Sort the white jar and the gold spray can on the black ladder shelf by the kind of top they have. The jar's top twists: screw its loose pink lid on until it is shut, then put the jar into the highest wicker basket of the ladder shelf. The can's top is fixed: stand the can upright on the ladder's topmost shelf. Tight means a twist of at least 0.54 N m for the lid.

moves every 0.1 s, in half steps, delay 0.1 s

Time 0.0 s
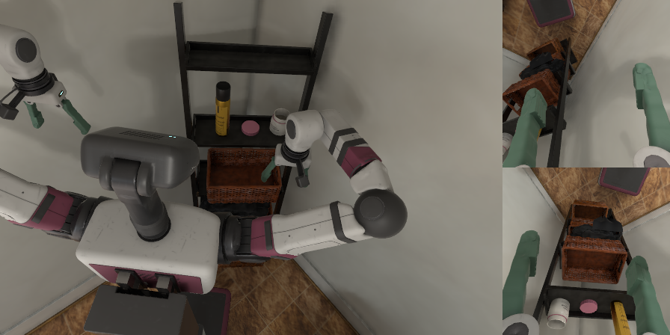C554 R540669361500600500401500510100e568611308 L397643375500600500401500510100e371601322

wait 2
L499498499503498500500
L499494499504496499500
L497492497509494497500
L494490497513492496500
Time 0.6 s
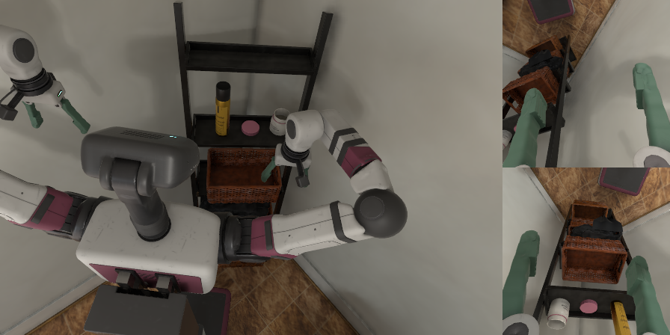C554 R540669361500600500401500510100e568611308 L397642375501600503400500508100e370601322

L494486497517490495500
L494484497518490493500
L494482497521488493500
L497480497524486490500
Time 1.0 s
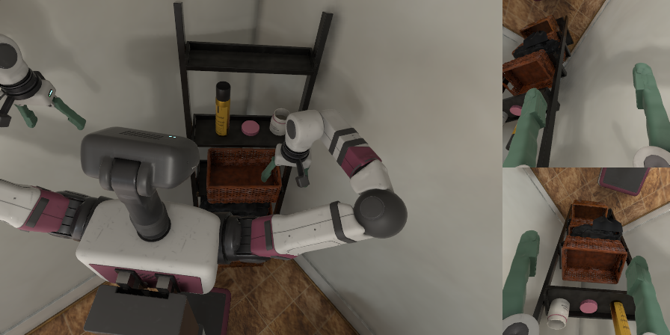C554 R540669361500600500401500510100e568611308 L396639374505599516400505501100e364606318

L500476500527484488500
L501474501530484485500
L503472503530484482500
L507468504530486479500
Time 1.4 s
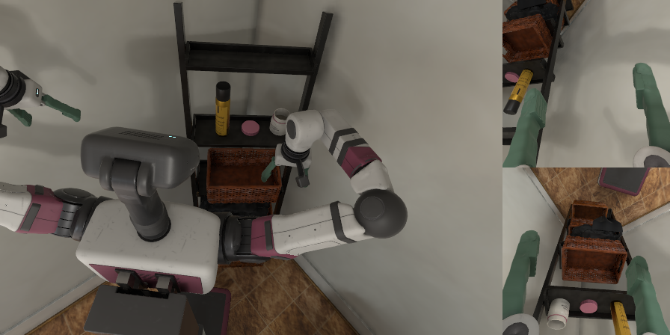C554 R540669361500600500401500510100e568611308 L396634374511591539402516491100e356615317

L511464506533486476500
L515462504534488475500
L521456502534490472500
L527450502534492469500
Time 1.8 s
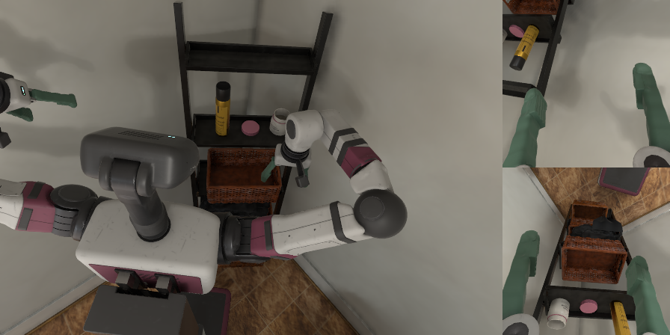C554 R540669361500600500401500510100e568611308 L399625375522575562408537488100e349625322

L531448498533494468500
L536444491532498467500
L540440486530500465500e505500551
L540438481529502467500e509492544
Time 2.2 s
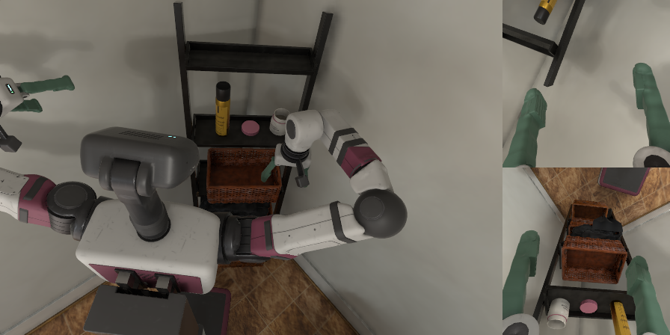C554 R540669361500600500401500510100e568611308 L406613373536550579421561497100e346630335

L543440472527506468500e513486548
L543440467525510468500e520480547
L542442462523510469500
L539448460522510471500
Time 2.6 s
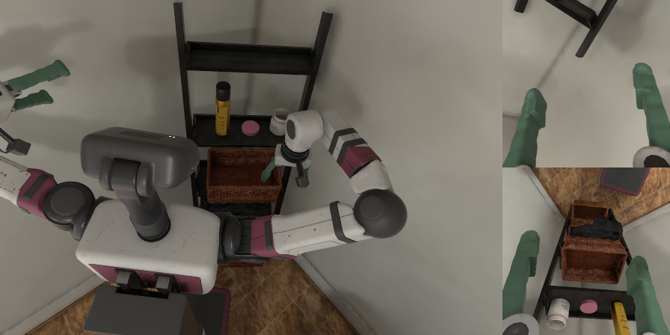C554 R540669361500600500401500510100e568611308 L415600367549523584438577515100e349627345

L537454458520512475500
L533458457517514478500
L529466458513512482500
L523472464510510485500
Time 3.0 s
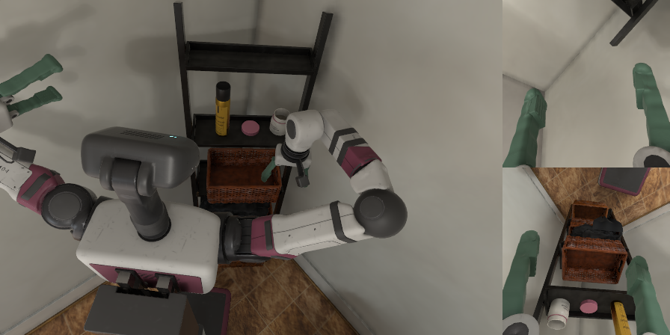C554 R540669361500600500401500510100e568611308 L422590358558501581456584531100e354620350

L519478471510510487500
L514484478507508490500
L509490486503504494500
L504496493501502499500
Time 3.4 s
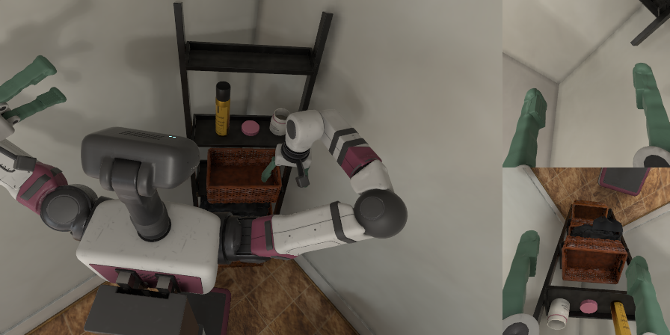C554 R540669361500600500401500510100e568611308 L426586352563491577465586538100e358615352

hold
hold
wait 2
R496502504501502504500
R489508508503504511500
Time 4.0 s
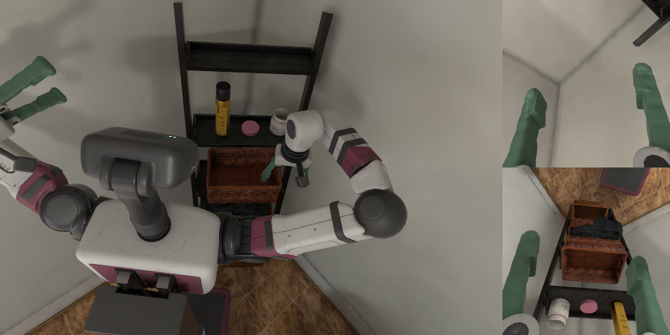C554 R540669361500600500401500510100e568611308 L426586351563491577466586539100e359614353

R481512515504508518500
R474516522505512526500
R464518529508516534500
R458516535508520543500
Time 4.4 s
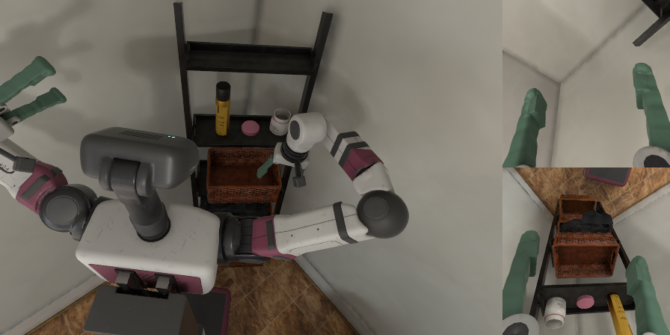C554 R536672364487599503402487516100e572615309 L426586351563491577466586539100e359614353

R454512539506526550500
R451506544505532557500
R454500550502538562500
R461494555498546566500
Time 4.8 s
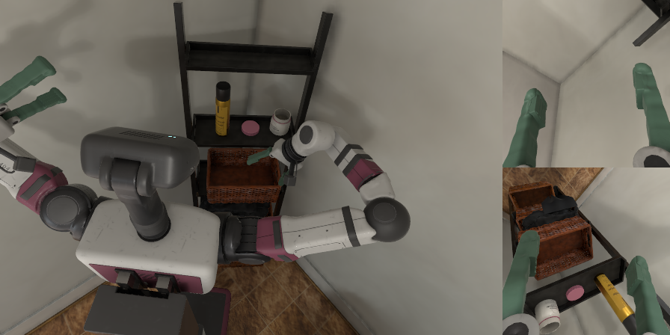C554 R526675372454588514419452533100e580627312 L426586351563491577466586539100e359614353

R469488560493552573500
R485484565489556578500
R506484569485560582500
R527488571479562585500
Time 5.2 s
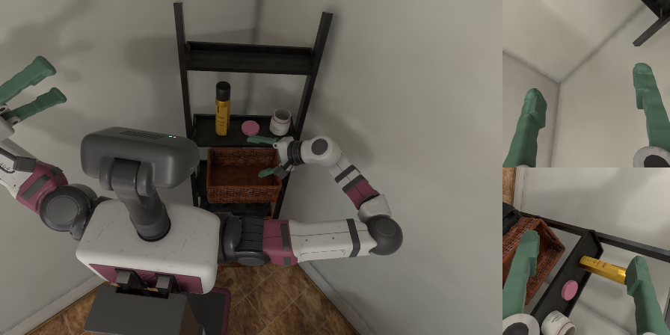C554 R520673385423554534472424558100e588650312 L426586351563491577466586539100e359614353

R550498569473566587500
R568512565469568589500
R587532555465566587500
R600552543463564589500
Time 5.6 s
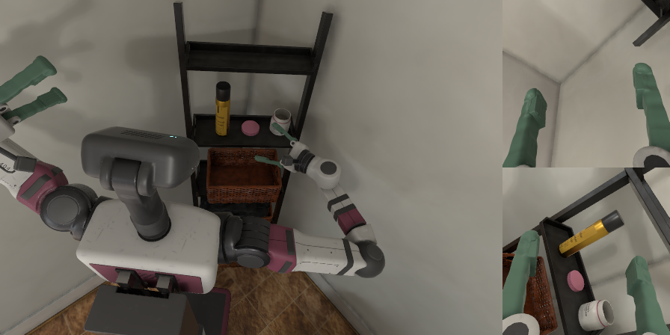C554 R530672400427512567551445566100e587675306 L427586351563491577466586539100e359614353

R607574530460564588500
R607594513460562586500
R601612495461560583500
R587622477462558579500
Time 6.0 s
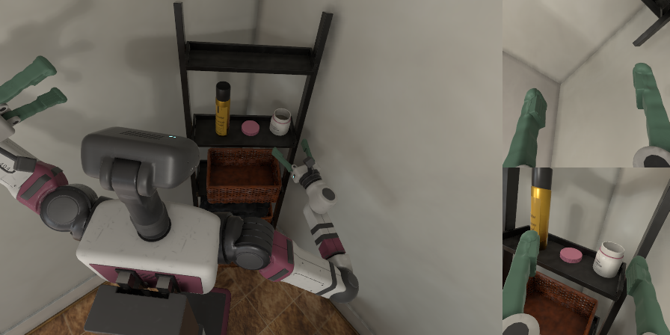C554 R553688407464498593592512536100e577697295 L427586351563491577465586538100e359614353

R573624463465554573500
R559624454468550567500
R542618448471544562500
R526608447474538553500
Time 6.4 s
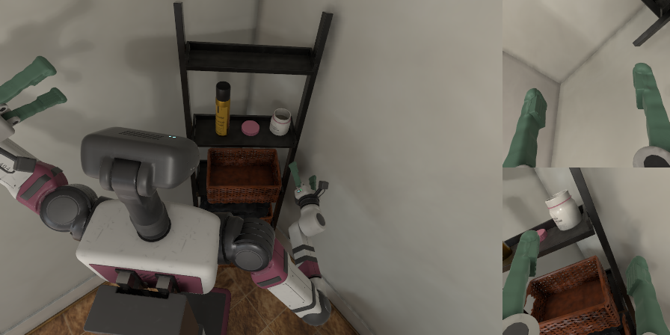C554 R570715399502514599574566489100e561711285 L426586351563491577466586539100e359614353

R516596448475534546500
R508580453480528539500
R502562462484522529500
R500544472490516521500
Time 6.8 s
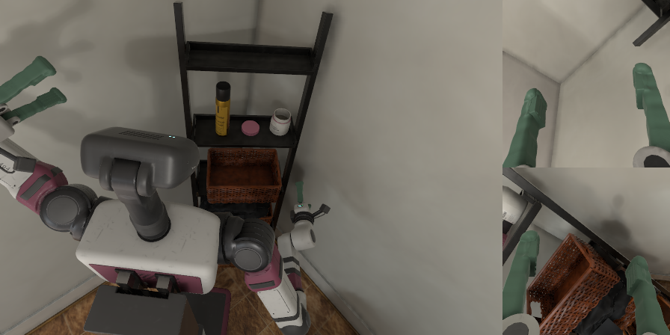C554 R573737388518534592539583461100e549717278 L426586351563491577466586539100e359614353

R500526483493510513500
R500512494
R500502500
hold
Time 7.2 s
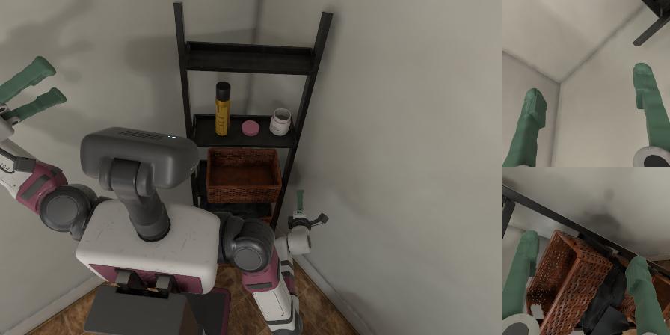C554 R573744384522542588526585454100e544718277 L426586351563491577466586539100e359614353

hold
R496494515499500496500 L511508514490502496500
R491488534497502489500 L524516533479506490500
R486482549496504484500 L533522551471508487500
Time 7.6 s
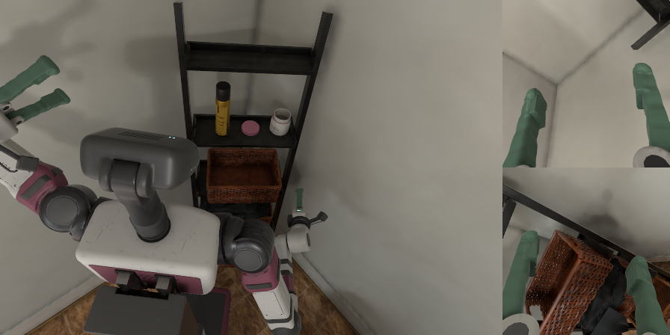C554 R573743386523542588529583453100e544719278 L428587353564493577468588535100e360614354

R482476562495504480500 L539528563465510484500
R476468576492504474500 L547536569459512481500
R469460586489506472500 L551540570455512479500
R465452590485506470500 L553544572451512478500
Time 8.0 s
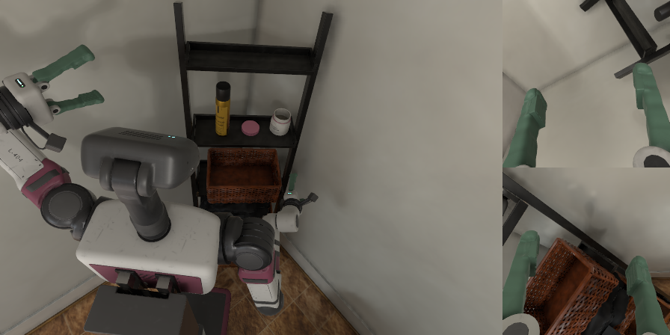C554 R568736401533541585541575448100e535729294 L438594367570506571482598510100e364618364

R460446591482504470500 L554546573449512477500
R455438588482504470500 L555548572451512475500
R452434586481502471500 L555550569451512475500
R452430583478502471500 L554552564452512474500
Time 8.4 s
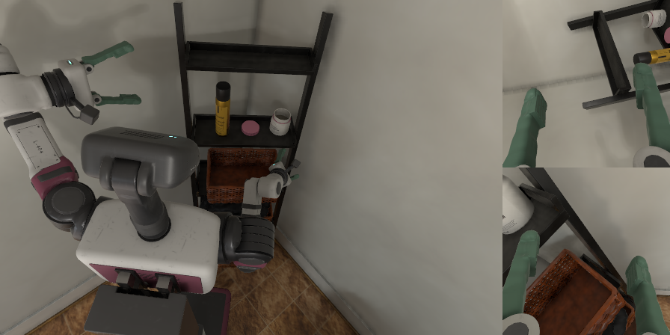C554 R560726418545543579552559438100e520732325 L449603381577517562497597477100e372629381

R449428580478502471500 L554552562451512472500
R449424577476502470500 L556554560451510472500
R454426573475502471500 L554554559452510474500
R462434564479502476500 L556556557451510472500
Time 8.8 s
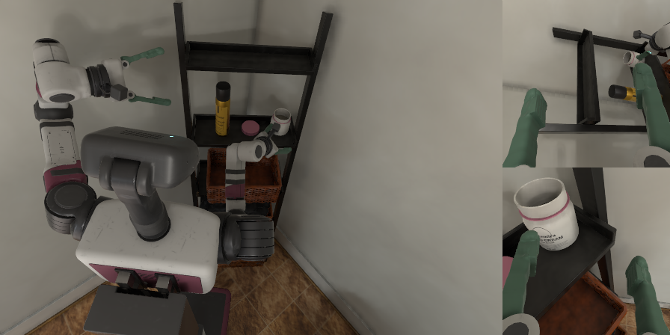C554 R548708438558545568562530428100e509722352 L462616396587520545514578439100e383648393

R471444553483500480500 L556556555451508472500
R478456541488500484500 L556558552452506471500
R485468528490500487500 L557558550452506471500
R491482514496500493500 L554556548454506472500
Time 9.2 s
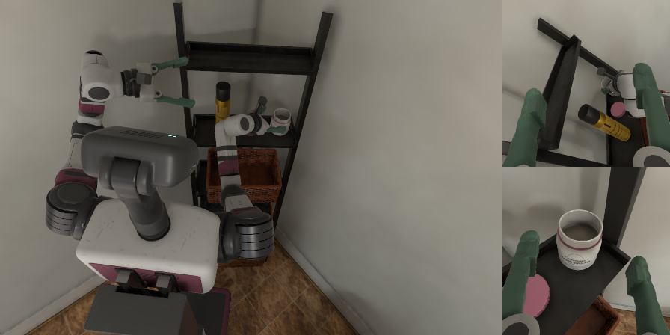C554 R542697449565545561564510424100e506710367 L474629409593516533523546414100e396671397

R499494504 L552554542457504475500
L546548536461504477500
L541542530466502480500
R500500497500500500500 L532534525473502484500
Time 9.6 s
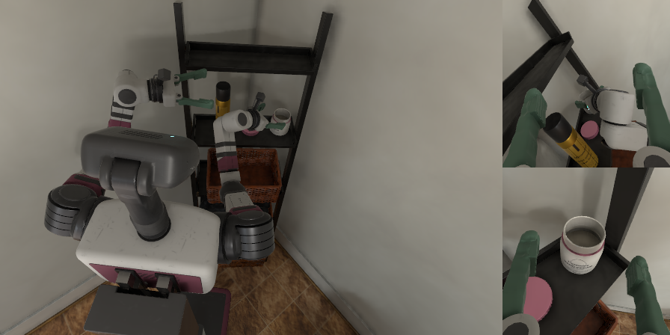C554 R541695451566544561564508424100e505707370 L485640418597507525524512404100e409689393

R499500499 L524526519479500487500
L511516509487500493500
hold
hold
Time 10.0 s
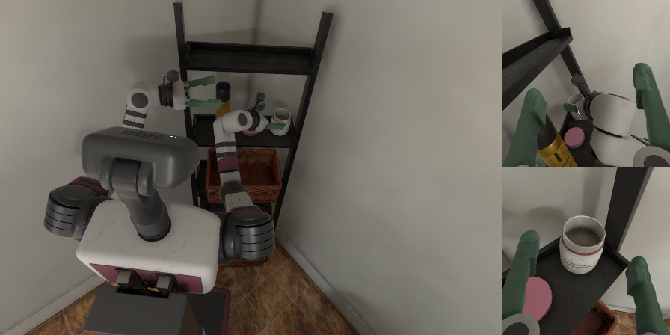C554 R541696451566544561564508424100e505707370 L490645421597503524524497403100e415696389

hold
hold
hold
R504504507501502496496
R510508516502506493500
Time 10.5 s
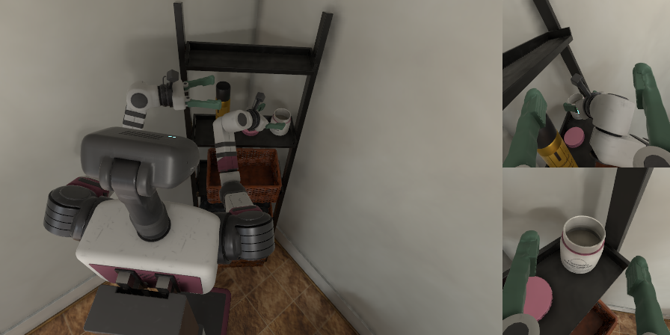C554 R541695451566544561564508424100e505707370 L490645421597503524524497403100e415696389

R514512520502508490500
R517514520503508486500 L501500501
R519516523504508485500
R521516524504508485500
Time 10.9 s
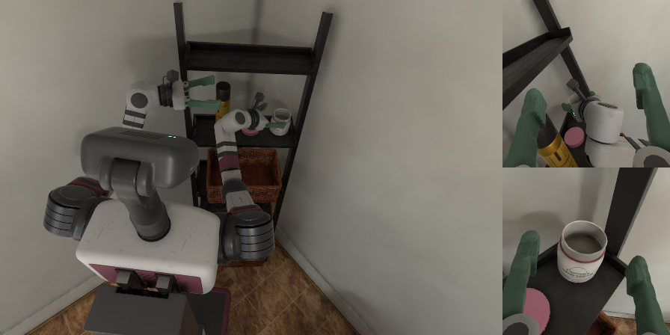C554 R544698455573538557560504420097e507706371 L490645421597503524524497403100e415696389

R525514523503508486500
R528514523502506490500
R529514522501502496500
R531514520501500499500
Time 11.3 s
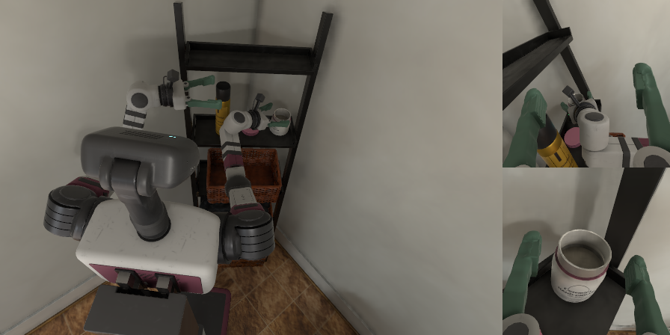C554 R549701459579529553556500417096e510703374 L490645421597503524524497403100e415696389

R525512515
R518508510
hold
R501500501
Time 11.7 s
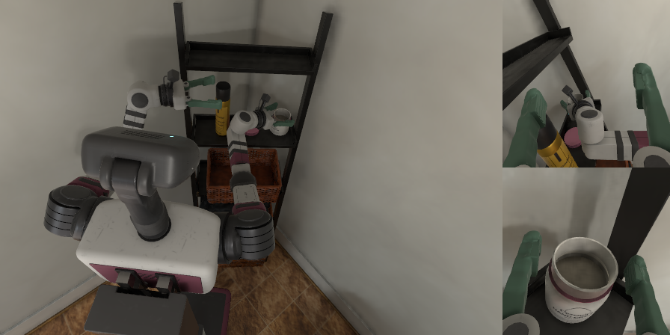C554 R555704464580528553555500417096e513700376 L490645421597503524524497403100e415696389

hold
R500500500500500500460
R500500500500500500460
R500500500500500500460
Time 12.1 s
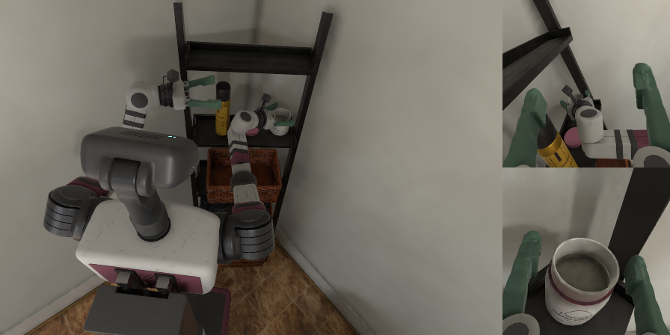C554 R555704464580528553555500417096e514700376 L490645421597503524524497403100e415696389

hold
R499500499500500500461
hold
hold
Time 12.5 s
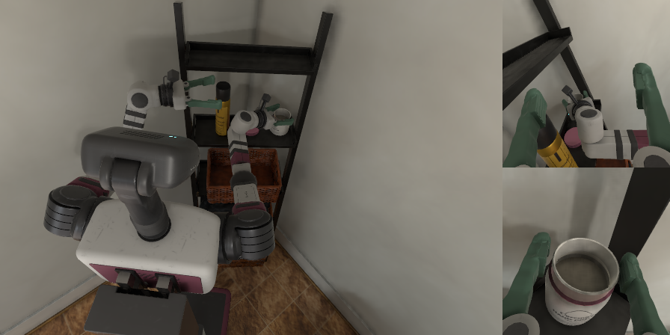C554 R555704464580528553555500417079e513700376 L490645421597503524524497403100e415696389

hold
hold
hold
hold
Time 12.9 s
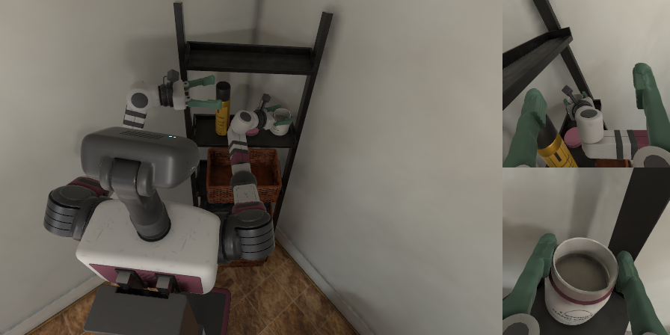C554 R555704464580528553555500417067e513700376 L490645421597503524524497403100e415696389

hold
hold
hold
R501484496
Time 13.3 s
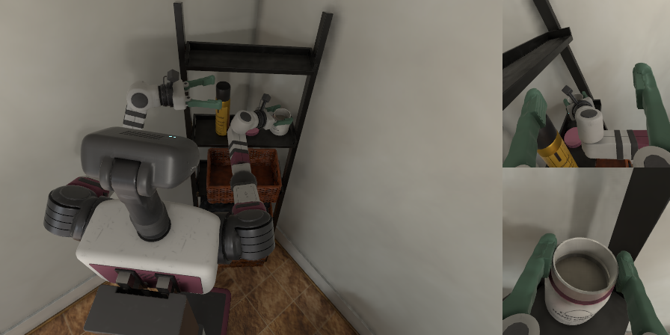C554 R555704464580528553555500417067e513700376 L490645421597503524524497403100e415696389

R502470493
R497464491500494500500
R493464490500490500500
R489460489501486499500
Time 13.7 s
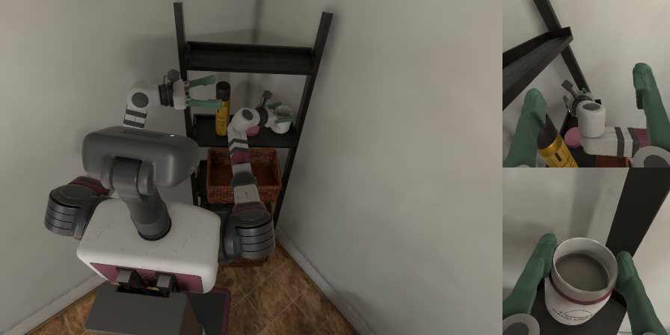C554 R555699463578529556558500419066e514701375 L490645422597503524524497403100e415696389

R489456489501480499500
R490454487499476499500
R489448486499474499500
R488446484500472500500
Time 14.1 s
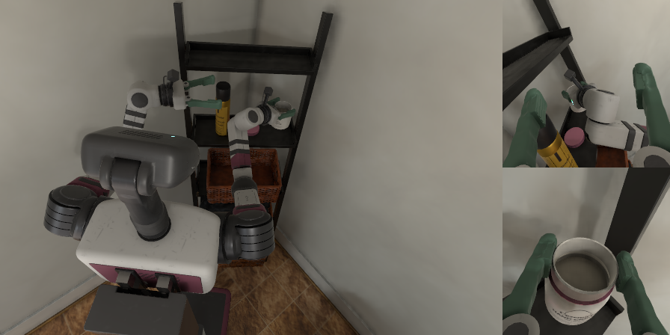C554 R553690460568529567571499429066e515705373 L490645421597503524524497403100e415696389

R485444481501470499500
R485444479501466499500
R482444476500466500500
R479446476500466500500
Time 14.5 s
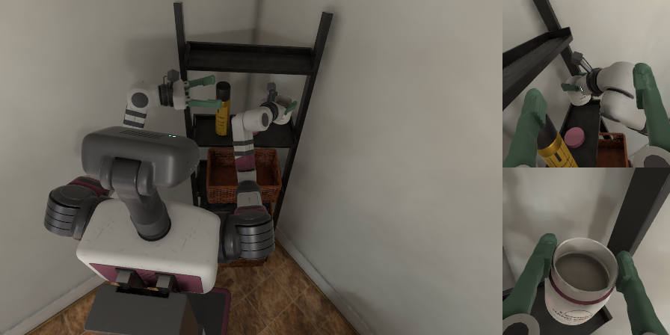C554 R550678456549529582586500449066e518707371 L490645421597503524524497403100e415696389

R476450476500464500500
R474452476501464501500
R471454473500466500500
R467454471500466500500
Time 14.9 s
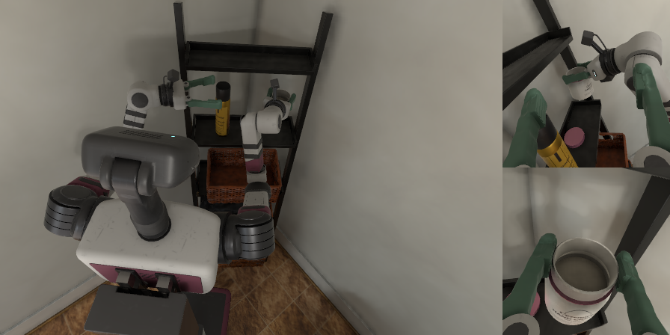C554 R544668451525529592596500474066e526706371 L490645421597503524524497403100e415696389

R462456470500466500500
R458456468500466500500
R455456468499466499500
R450456468499468499500
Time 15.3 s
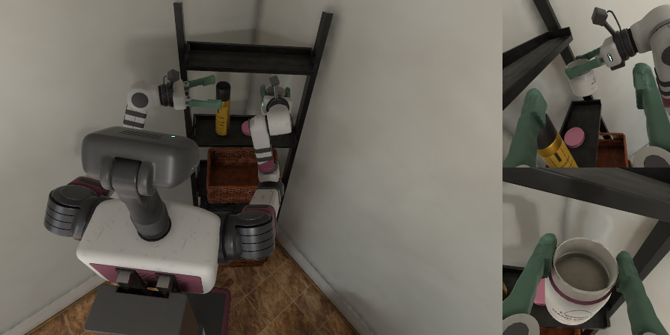C554 R535659444501529596600499500066e536701372 L490645421597503524524497403100e415696389

R447454468500468500500
R442452469500466500500
R441450471500466500500
R438448471500464500500
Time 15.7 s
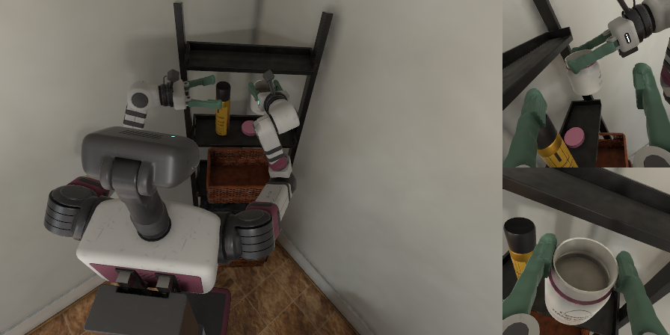C554 R523649438477530593597498525066e545693374 L490645421597503524524497403100e415696389

R435446471499464501500
R433446471499462501500
R428448469499460501500
R424458468499460501500
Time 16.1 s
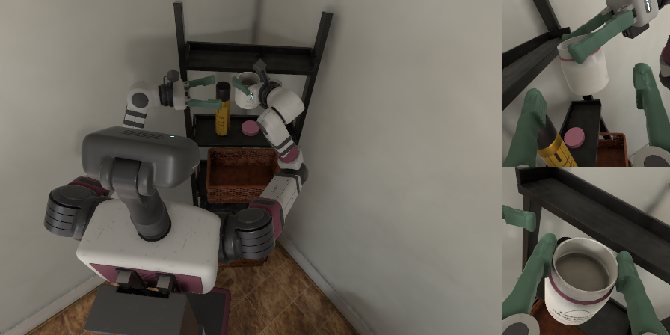C554 R511639432455530584588498548066e551682376 L490645421597503524524497403100e415696389

R423470469497462503500
R427482476497476503500
R435490482499492501500
R445494486
